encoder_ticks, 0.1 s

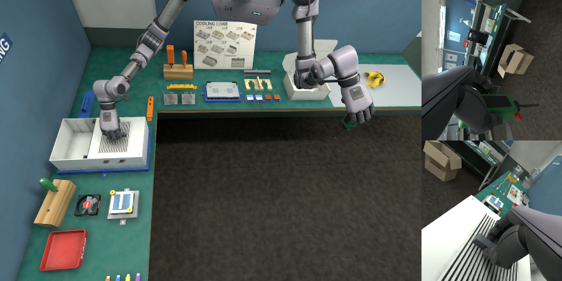R joints 15 31 72 50 -56 -32, 535 -476 152, 1 2 -100, 96 29 2, 9, tips 15 34 123, 21 58 125, 5 58 124, -12 57 120, -29 53 109. L joints 21 21 121 -17 -108 -10, 452 468 458, -15 55 -82, -97 -25 0, 35, tips 15 -22 124, 23 -72 126, 5 -72 125, -13 -72 121, -32 -68 109. Torso joints 698. Base. Camera 1070 -17 1067, -55 -2 -84, -16 98 8
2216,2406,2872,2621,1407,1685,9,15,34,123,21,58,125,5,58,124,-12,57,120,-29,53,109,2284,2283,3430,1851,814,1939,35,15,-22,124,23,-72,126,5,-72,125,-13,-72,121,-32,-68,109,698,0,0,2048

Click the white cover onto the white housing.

2212,2407,2872,2625,1407,1684,0,23,83,91,19,29,109,5,44,118,-12,53,119,-30,54,109,2288,2284,3431,1851,810,1936,20,21,-74,96,21,-42,115,5,-54,118,-13,-64,119,-36,-65,109,697,0,0,2048
